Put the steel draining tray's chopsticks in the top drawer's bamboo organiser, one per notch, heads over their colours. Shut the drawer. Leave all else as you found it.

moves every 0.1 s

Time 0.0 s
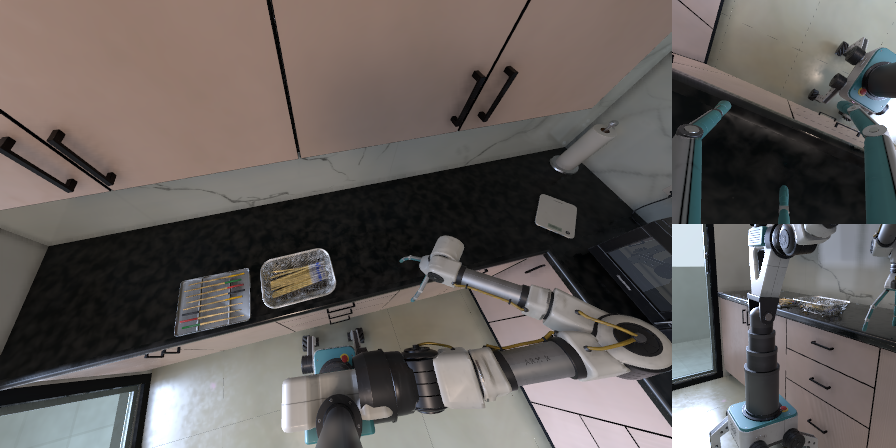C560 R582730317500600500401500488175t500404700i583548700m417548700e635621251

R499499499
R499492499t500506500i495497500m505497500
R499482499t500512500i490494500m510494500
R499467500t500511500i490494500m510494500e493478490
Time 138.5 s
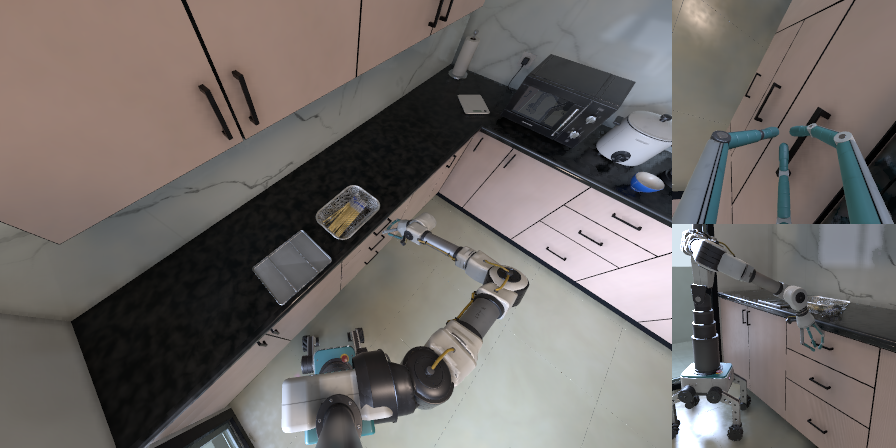C560 R567771394467588533438453563019t500485699i514508700m486508699e622666291

hold
hold
R505498492t500497500i502501500m498502500
R513497485t500491500i507504500m493505500
R523493475t500486500i511507500m489507500
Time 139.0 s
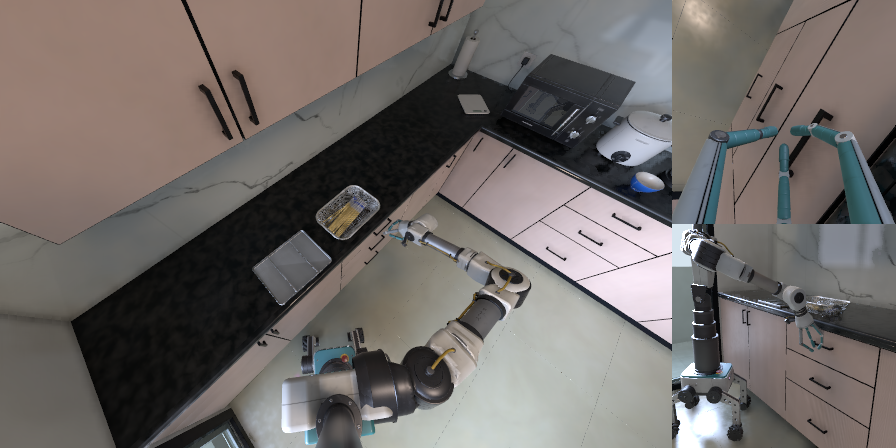C560 R569770392467588533438453563027t500480699i517510700m483510700e623666289

R530488468t500488500i510506500m490506500
R533480464t500494500
R533472464
R530466467
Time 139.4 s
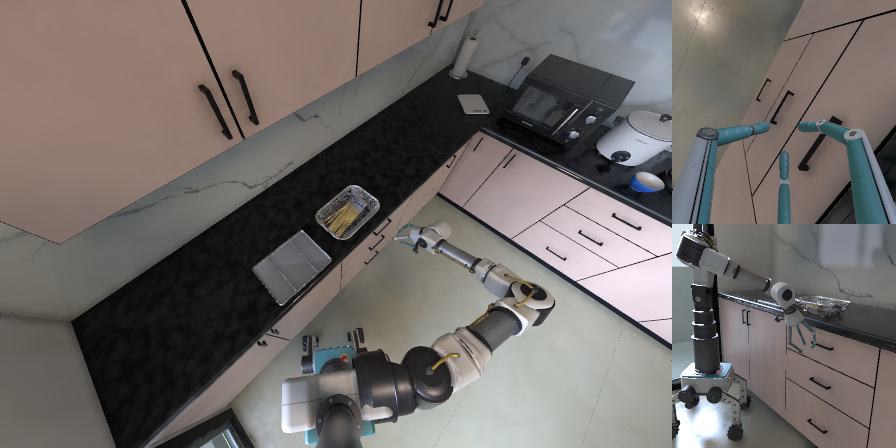C560 R580765381467588534438453563049t500469699i527516700m473516700e631662276

R527465469
R522469475
R517475481
R509485488
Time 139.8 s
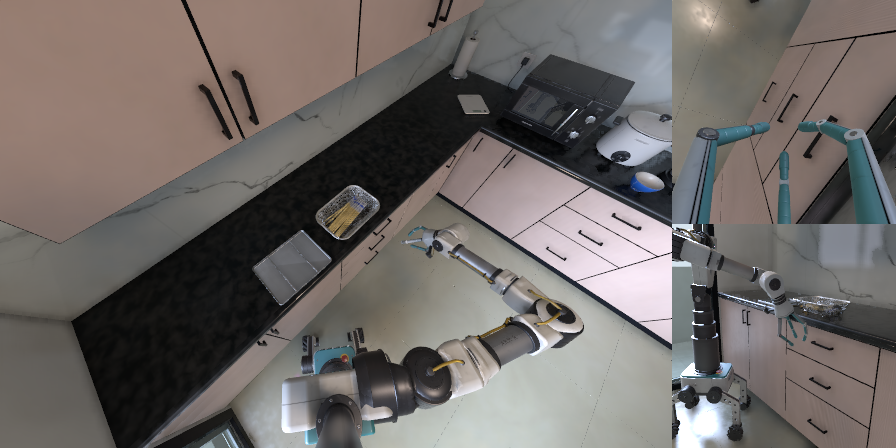C560 R589754372467588534438453563050t500469699i527516700m473516700e636657264

hold
R500497498
hold
hold
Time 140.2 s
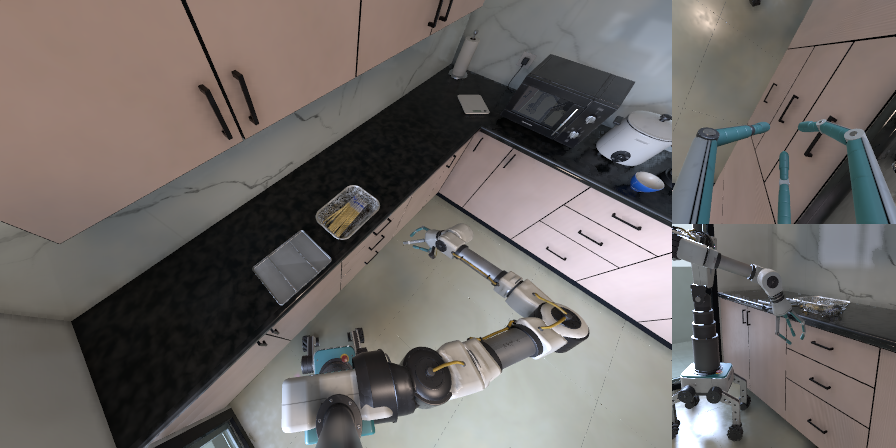C560 R590753370467588533438453563050t500469699i527516700m473516700e637656262

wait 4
R498499500
hold
hold
hold
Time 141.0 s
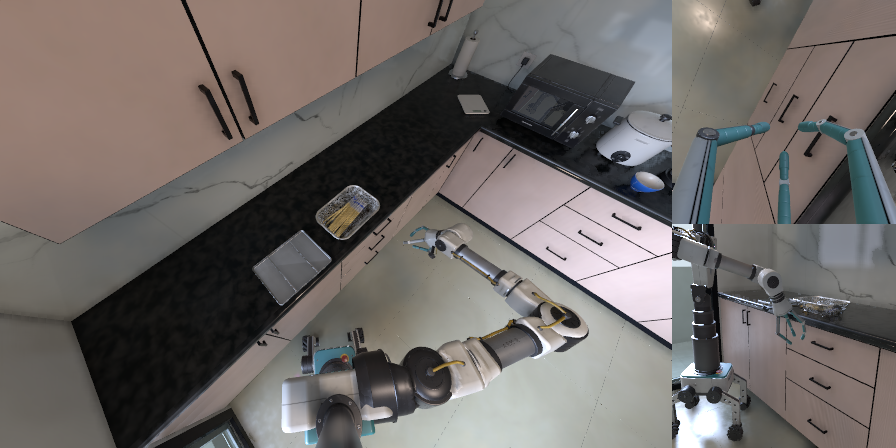C560 R590753371467588533438453563050t500469699i527516700m473516700e637657263

hold
hold
hold
hold
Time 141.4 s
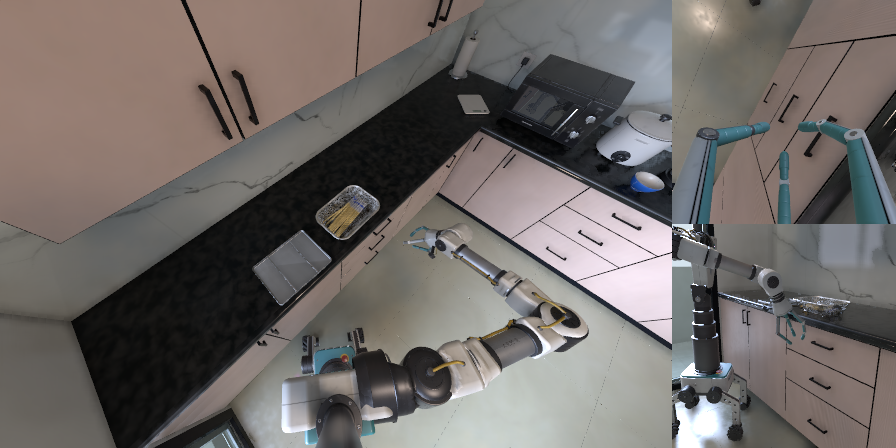C560 R590753371467588533438453563050t500469699i527516700m473516700e637657263

hold
hold
hold
hold
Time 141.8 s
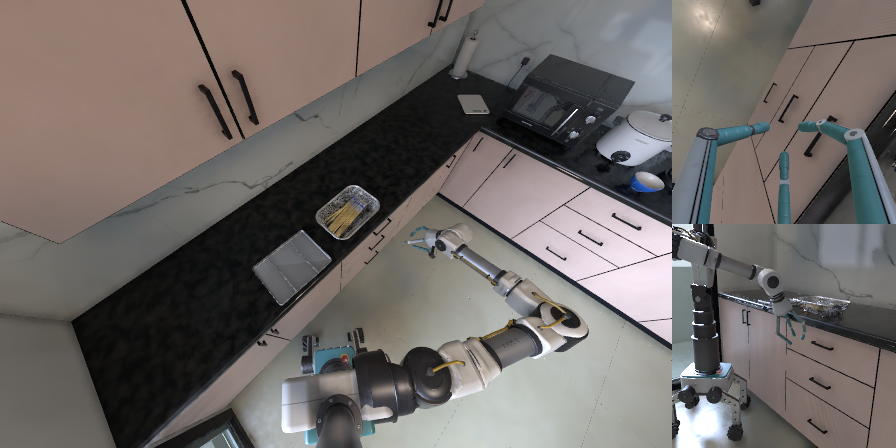C560 R590753371467588533438453563050t500469699i527516700m473516700e637657263

done
